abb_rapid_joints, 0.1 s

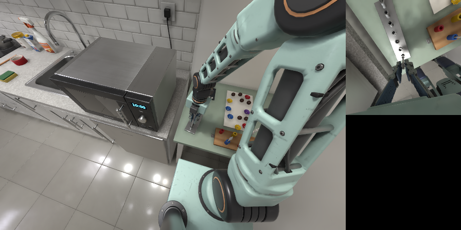R joints -18 19 8 132 -6 29 45, 345 143 134, 0 -1 -100, -26 -97 1, 12. Torso joints 450. Camera -14 155 722, 51 15 -85, 29 -96 0
MoveAbsJ [-17.7,19.0,7.7,132.3,-6.0,29.2,45.3], vmax, fine, tool0;
g_MoveTo 11.6;
Set_torso [450.0];

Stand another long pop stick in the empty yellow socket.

MoveAbsJ [-17.6,18.5,7.9,132.3,-5.9,29.8,45.2], vmax, fine, tool0;
g_MoveTo 7.8;
